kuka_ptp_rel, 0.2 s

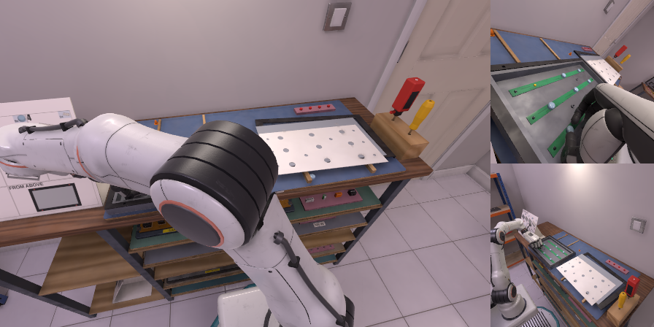R joints -55 22 87 -70 116 90, 458 343 19, 1 -4 -100, 35 -94 4, 8, tips 24 46 154, 25 88 157, 9 62 105, -14 58 92, -31 56 83. Torso joints 320. Base. Head -11 46. Camera 20 142 538, 68 -14 -72, -20 -98 0

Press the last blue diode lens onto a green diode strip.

GRIP(7.6)
SET_ring({ring_x 0.0, ring_y -1.1, ring_z 1.3})
SET_little({little_x 1.0, little_y -0.4, little_z 1.5})
